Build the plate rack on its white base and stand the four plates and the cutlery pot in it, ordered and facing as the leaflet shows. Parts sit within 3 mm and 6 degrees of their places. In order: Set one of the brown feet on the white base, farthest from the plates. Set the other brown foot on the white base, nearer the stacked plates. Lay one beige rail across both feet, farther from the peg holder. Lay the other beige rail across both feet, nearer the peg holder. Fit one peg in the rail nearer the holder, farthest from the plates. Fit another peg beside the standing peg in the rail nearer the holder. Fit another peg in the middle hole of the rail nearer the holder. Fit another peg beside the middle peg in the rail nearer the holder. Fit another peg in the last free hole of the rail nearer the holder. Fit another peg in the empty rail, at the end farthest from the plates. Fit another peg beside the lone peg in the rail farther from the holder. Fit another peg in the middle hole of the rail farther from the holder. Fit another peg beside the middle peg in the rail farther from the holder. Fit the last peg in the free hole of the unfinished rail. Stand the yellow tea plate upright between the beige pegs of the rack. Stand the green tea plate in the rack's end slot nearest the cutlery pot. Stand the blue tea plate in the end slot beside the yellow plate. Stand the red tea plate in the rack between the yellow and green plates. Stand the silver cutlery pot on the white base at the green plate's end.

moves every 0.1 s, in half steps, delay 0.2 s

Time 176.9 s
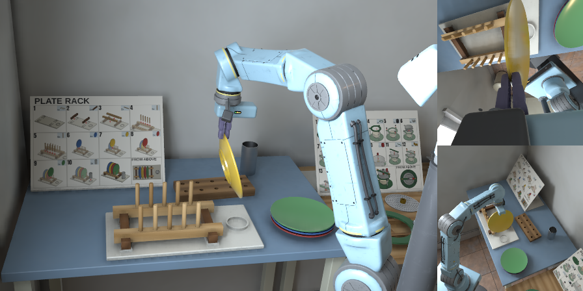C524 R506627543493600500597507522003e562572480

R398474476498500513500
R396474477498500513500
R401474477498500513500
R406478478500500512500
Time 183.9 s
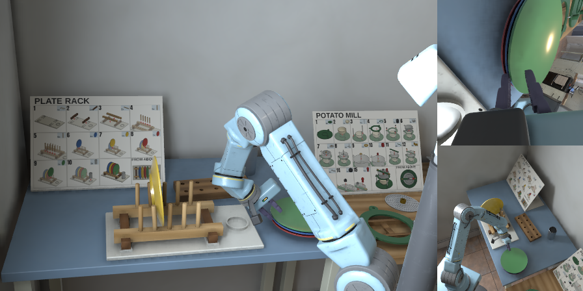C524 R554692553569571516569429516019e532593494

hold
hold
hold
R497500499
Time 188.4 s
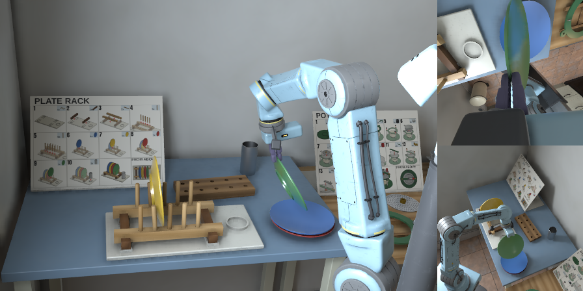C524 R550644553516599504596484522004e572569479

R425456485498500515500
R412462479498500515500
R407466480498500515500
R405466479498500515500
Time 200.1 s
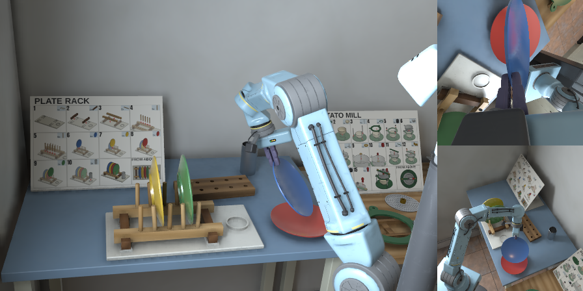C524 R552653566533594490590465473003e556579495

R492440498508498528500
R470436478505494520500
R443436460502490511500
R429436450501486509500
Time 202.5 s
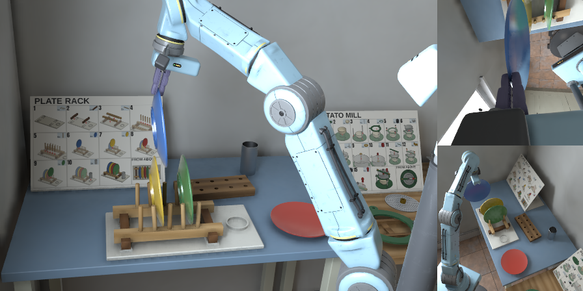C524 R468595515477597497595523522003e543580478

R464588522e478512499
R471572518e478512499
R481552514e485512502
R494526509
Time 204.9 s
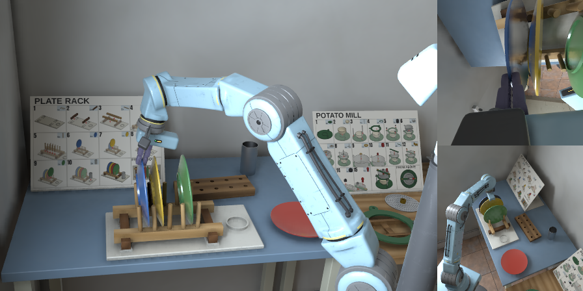C524 R460645534476597495595524521003e536586485

R500500500500500500508
hold
hold
R500498500
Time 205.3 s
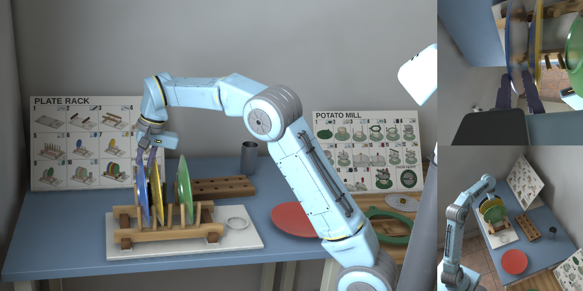C524 R460645534476597495595524521014e536586485

R503480501
R506456501
R513430502501500497500
R524422501502498492509
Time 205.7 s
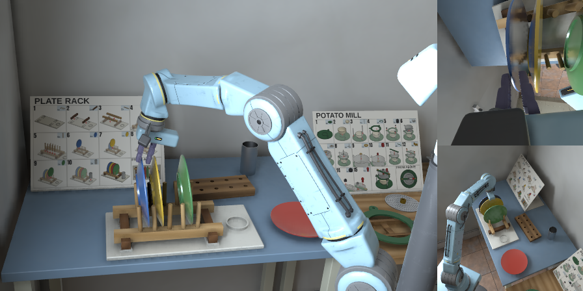C524 R461639534477597496595524521014e536586485

R555456506506496482500
R587498512509494473500
R604524513511492468500
R606534512512492467500
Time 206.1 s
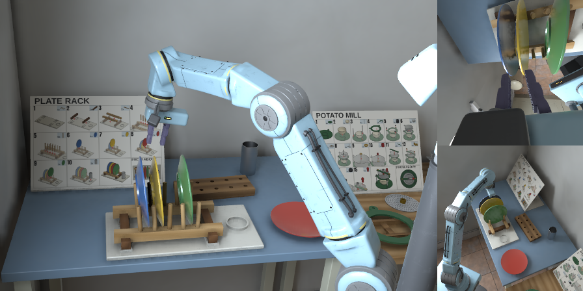C524 R472631535488599499596511525023e541582483

R604538513512492467500
R606538512511492465500
R607538514511492465500
R606538512511490465500
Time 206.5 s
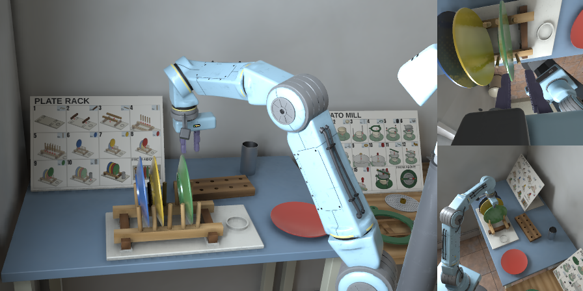C524 R495638539513599508594485530023e548577479

R604536513512492467500
R604536513512492467500
R602536512511492465500
R603538511511492465500
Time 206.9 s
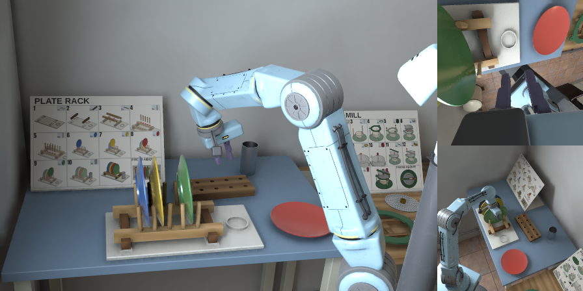C524 R518646542535592519585460534023e554574476

R599542512511492468500
R595548512510492470500
R579564510509494473500
R563582506508494479500
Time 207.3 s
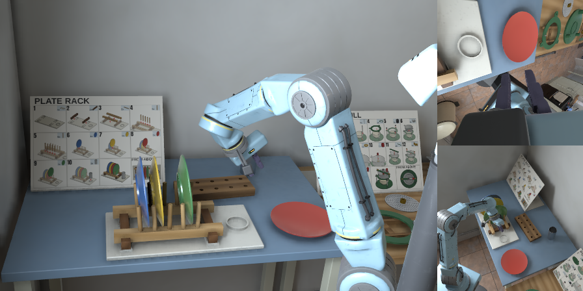C524 R540655545555579529571438534023e556573475

R536594506506496487500
R518600503503498493500
R507602500
R502594499
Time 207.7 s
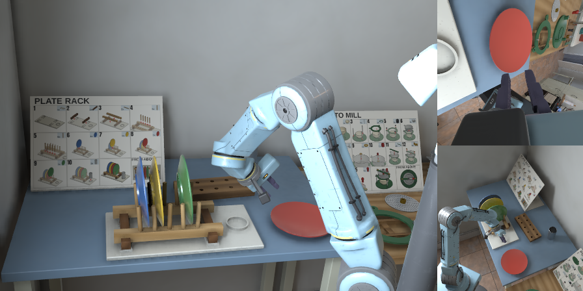C524 R550678546562571533562429533023e545579480

R499578498
R499552498
R500526500
R500508500
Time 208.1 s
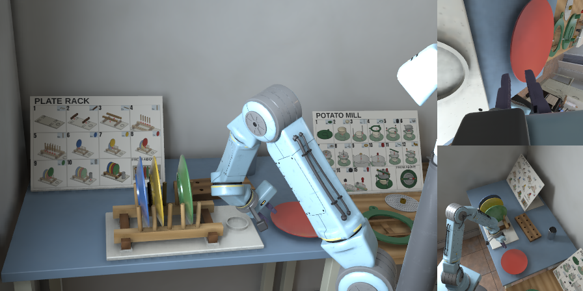C524 R550692546562571533562429533023e534588486

hold
hold
R513504502
R525510503
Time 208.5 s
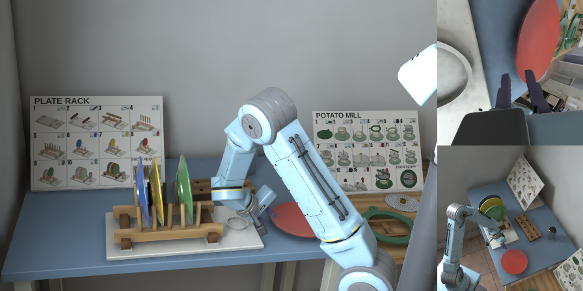C524 R550693546562571534563430533023e533588486

R529514505
R526514508
R521514508
R514512508
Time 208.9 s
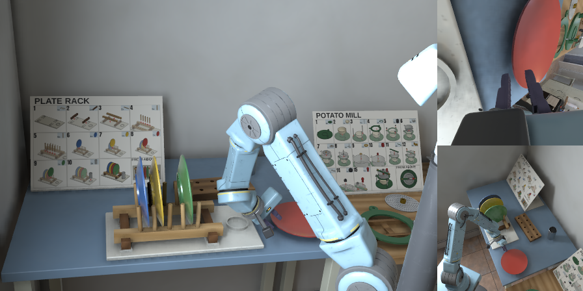C524 R556696547562571533563430533023e533589488

R507508503
R503502501
hold
R500500500499500498477
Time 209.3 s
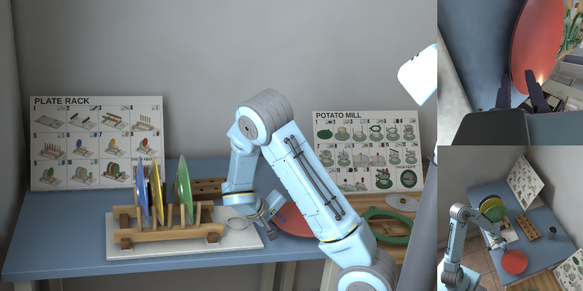C524 R557697548562571533563430533023e532591489

hold
R500500500500500500500
hold
hold
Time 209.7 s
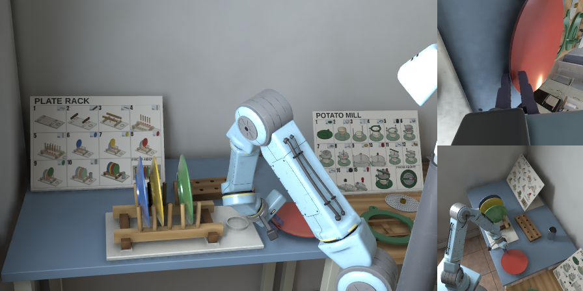C524 R558697548563571533562429534009e532591490

hold
R497500499
R497484499
R498462501
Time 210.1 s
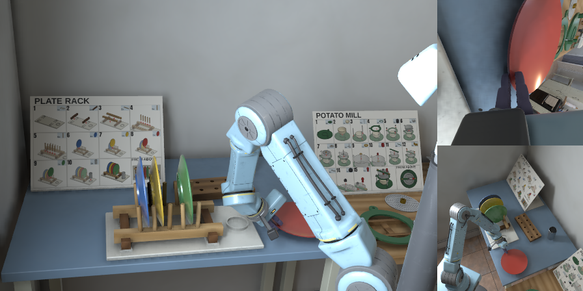C524 R557696548563570534561428533008e532591489

R500442500498500504500
R500432500497500507500
R500424500497500507500
R501422502497500507500
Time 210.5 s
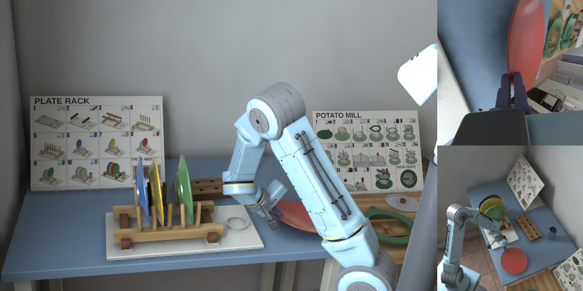C524 R557685548562571533563430534004e541583485

R501436502
R503456501499500503500
R498476501
hold
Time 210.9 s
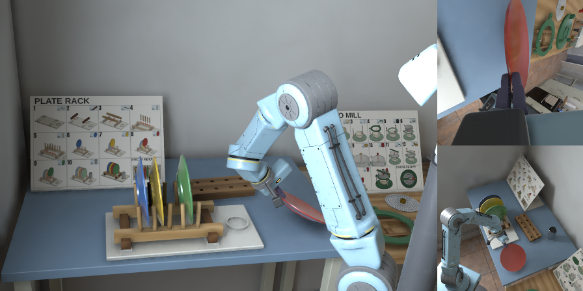C524 R557672548559575531566434535003e552575480

hold
R500498500501500497500
hold
hold
R499488498498500504500
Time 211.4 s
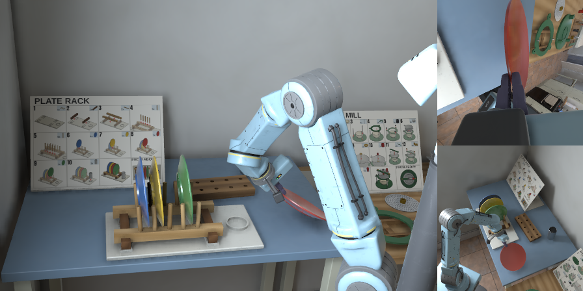C524 R557671548558575531566434536003e553575480

R498476501494500513500
R498462501489500521500
R498456501485500526500
R498450504486500530500
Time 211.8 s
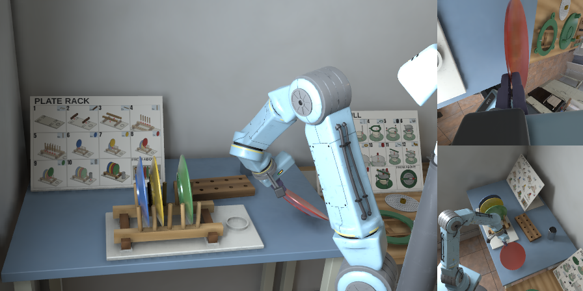C524 R557666548551582527572442539003e560572479

R496450505486500530500
R492450510486500530500
R489452516485500528500
R486454523483500529500
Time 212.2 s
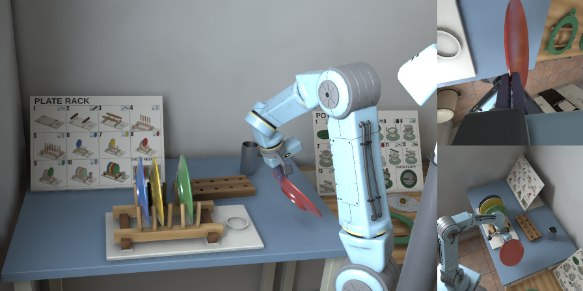C524 R555654550527595514584469545003e572569477

R481452523486500530500
R464442510492502521500
R445430494496506512500
R428428483497508511500
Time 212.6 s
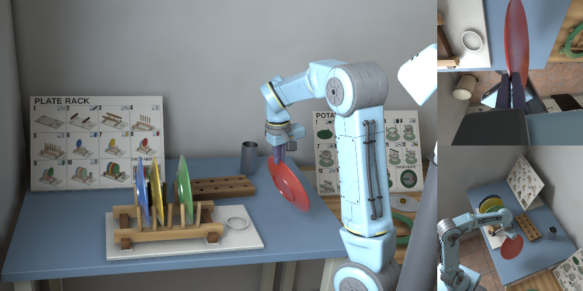C524 R551645554510599505588489546003e574569478

R424432479497508511500
R420434477496508509500
R420438477498508508500
R423436477499510510500
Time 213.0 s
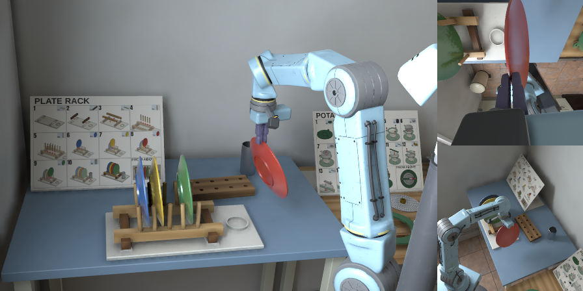C524 R534629549502600502591497541003e572569477

R423436477497510511500
R420434477497508511500
R420436477497508511500
R424436476497508511500
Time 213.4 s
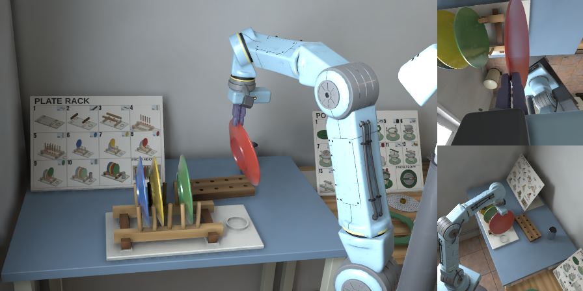C524 R514613543494600500594506534003e567570478

R420436477497508511500
R420434477497508511500
R421438476497508511500
R414454478497510511500
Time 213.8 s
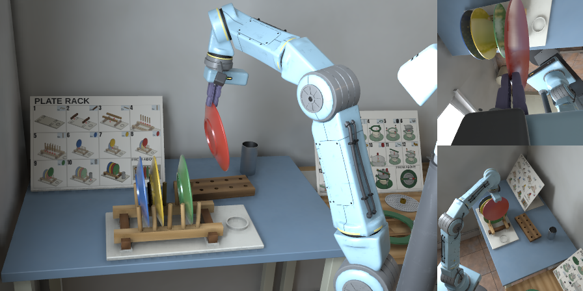C524 R499601538487599498595513528003e559573481

R411482482497510511500
R432530493498506508500
R459572502498502504500
R476590508
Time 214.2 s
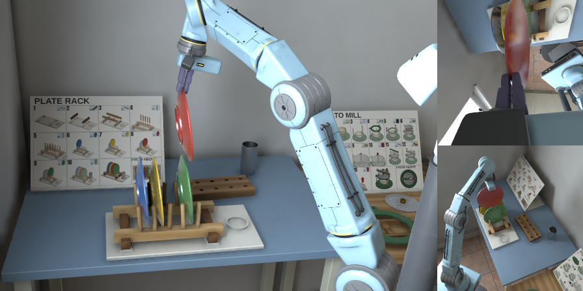C524 R481598535480598497595521521003e548579485

R486592511
R494574509
R497550507
R499524503
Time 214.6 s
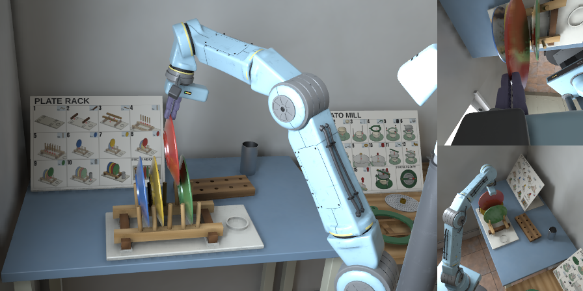C524 R477617536479598496595522521003e548579483

hold
hold
R503498501
R503502501499500503500
R504516502499500506500
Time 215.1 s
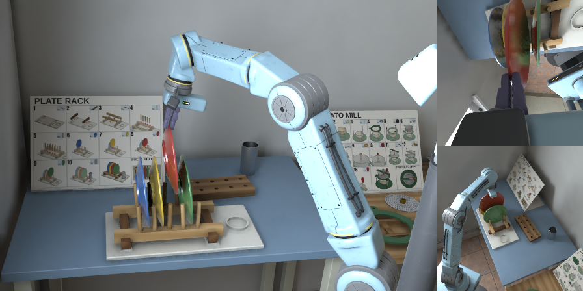C524 R477620536479598496595521521003e548579483

R505536504499500506500e506496491
R506554506
R507564503
R507562503500500500500
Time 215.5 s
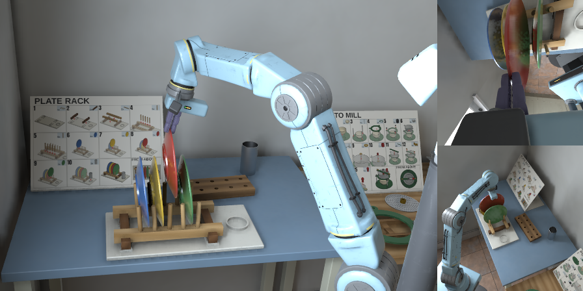C524 R478628537475597496595525521003e549578482

R506556501
R506546501
R504536502
R503526501
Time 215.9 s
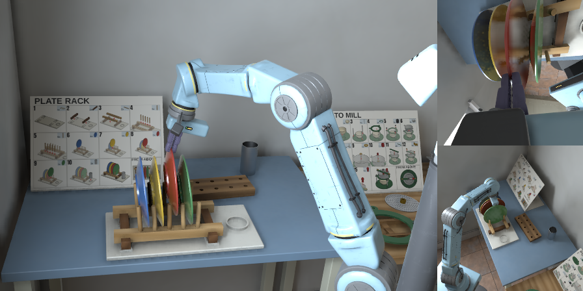C524 R479640538475597496595525521003e548578482

R500516500
R499506498
hold
hold
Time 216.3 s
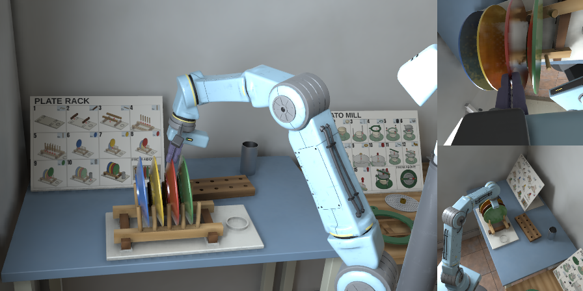C524 R479644538475597496595525521003e548578483

R500498500
hold
hold
hold
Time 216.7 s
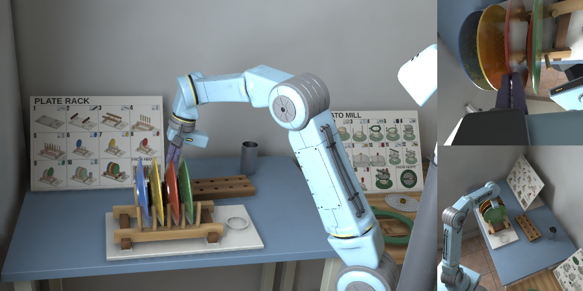C524 R479644538476597496595525521003e548578483

R500500500500500500514
R500500500500500500508
hold
hold
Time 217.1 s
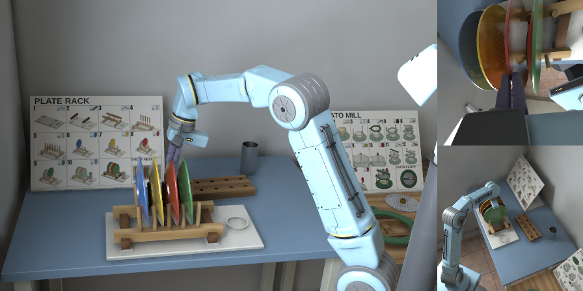C524 R479644538475597496595525521012e548578483

R500494500
R503474501
R506452506
R511434514503498501500
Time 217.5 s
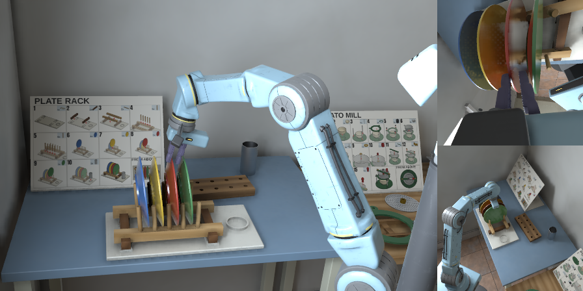C524 R479642538475597496595525521014e548578483

R518440533504500500540
R533474562508502497540
R543514584511500495540
R544528590511500495540
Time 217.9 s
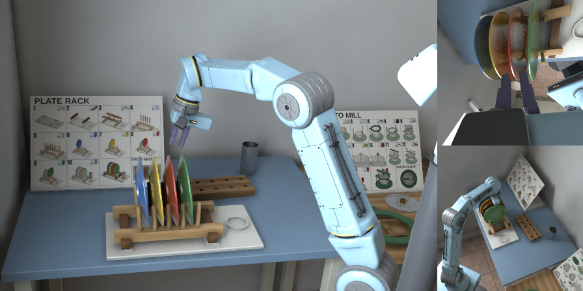C524 R482631543476597498595524521017e550578485

R546528589512502497537
R545528588512502497500
R546530589514502496500
R546530589514502496500
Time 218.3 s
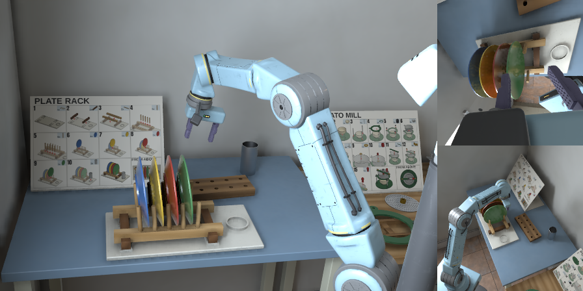C524 R492637563479597507595519523071e549581494

R545526588512502497500
R546528589512502497500
R546530589514502496500
R545528588514502496500
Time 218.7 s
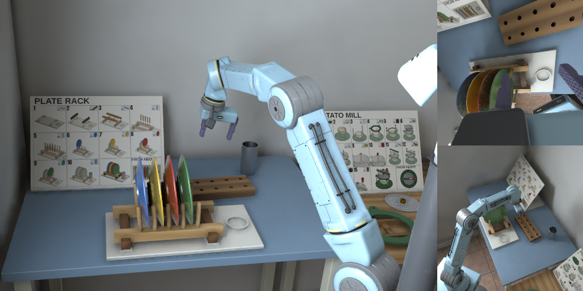C524 R502643583481597516596515523072e549587504

R546526589512502497500
R547528591512502497500
R546528589514500496500
R546528589514500496500
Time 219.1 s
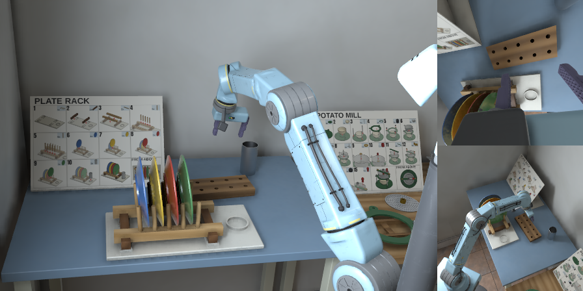C524 R513650605484595527597509523072e550594515

R546528589512502497500
R545528588512502497500
R543530584512502497500
R538538577512502497500
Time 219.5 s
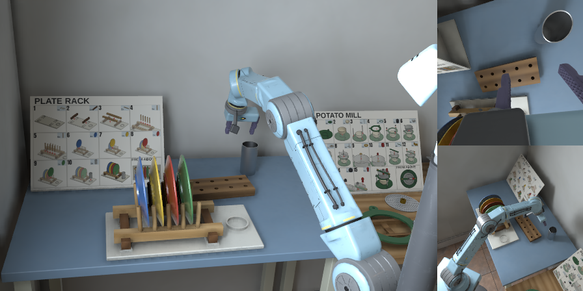C524 R523656625487593536597504524072e553605529

R529546562510502496500
R515546535506500499500
R506538513
R501516502
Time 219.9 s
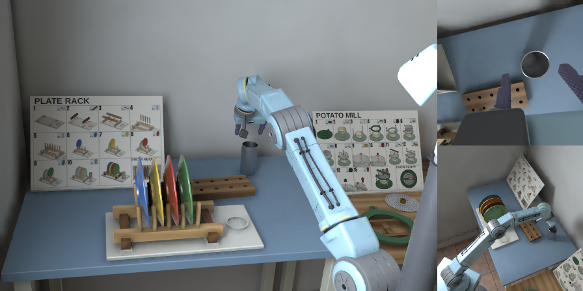C524 R530666639489590542597501523072e555616538

hold
hold
hold
R503516498
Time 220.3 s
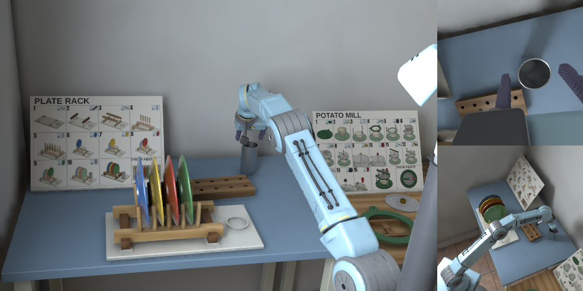C524 R530668639489590542597501523072e555617538

R508532497499502498500
R508544497
R507548500
R508542502
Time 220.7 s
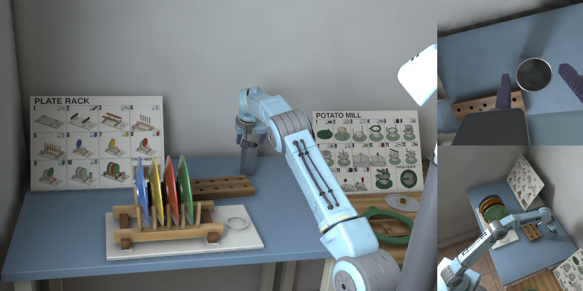C524 R531675638490590542597500522072e555617538

R508530502
R504516500
hold
hold
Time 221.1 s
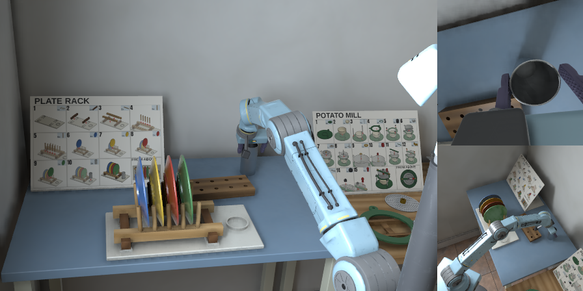C524 R533681639490590542597500522072e555618539

R500500500500500500460
R498500501500500500460
R500500500500500500460
R500500500
hold
R500500500500500500460
R500500500500500500460
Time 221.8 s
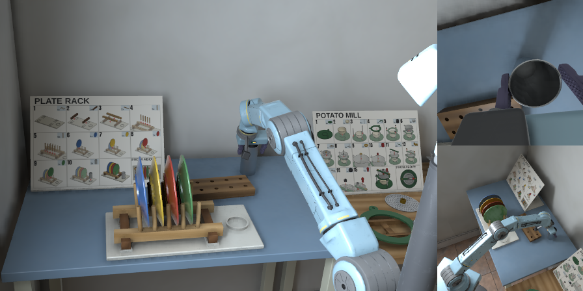C524 R533681639490590542597500522057e555618539

R500500500500498500490
R500496500500498500490
R499476498500500500490
R500454493
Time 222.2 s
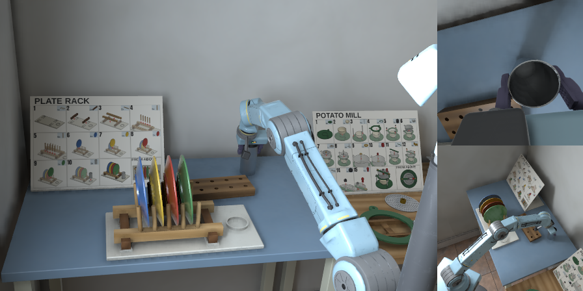C524 R533681639490590542597500523057e555618539

R497444464
R492450434
R487466411e480416423
R487486402
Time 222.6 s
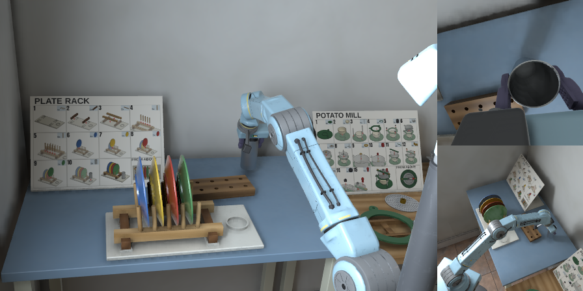C524 R532670631490590542597501523057e555607531

R483494397
R484494395
R485496396
R485496396
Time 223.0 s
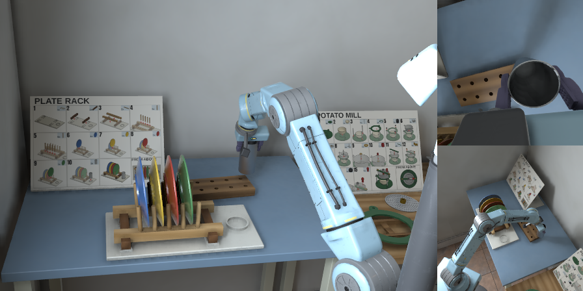C524 R529668611490590542597500523057e552591513

R484494395
R485494396
R484496395
R485494396
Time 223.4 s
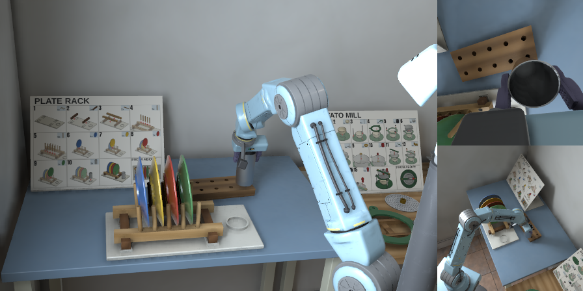C524 R526667585490590542597500523057e553581496

R483494397
R483496397
R483506400
R486516410
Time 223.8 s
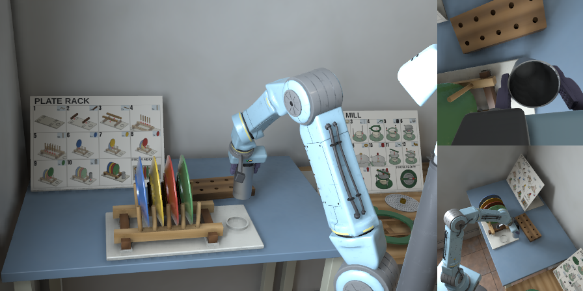C524 R523666562490590542597500523057e556574479

R490530443
R496536474
R499526494
hold
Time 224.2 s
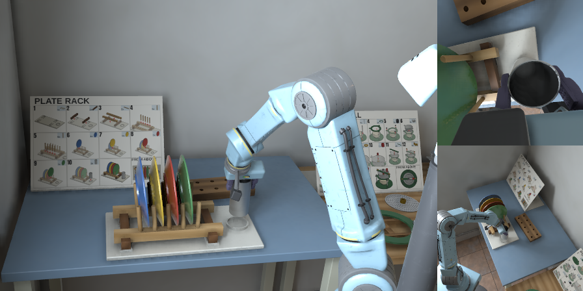C524 R521672549490590542597500523057e555573472

hold
hold
R500500500
R500504500
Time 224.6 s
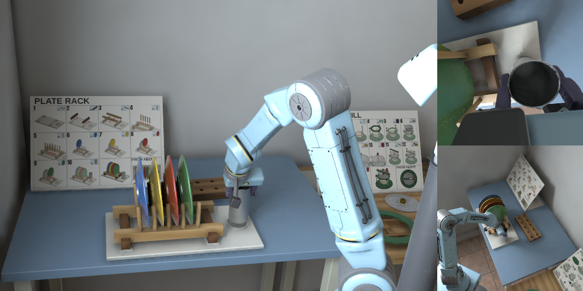C524 R521673549490590542597500523057e555573472

R500508500
R499510498498500501500
R499510498
R500510500
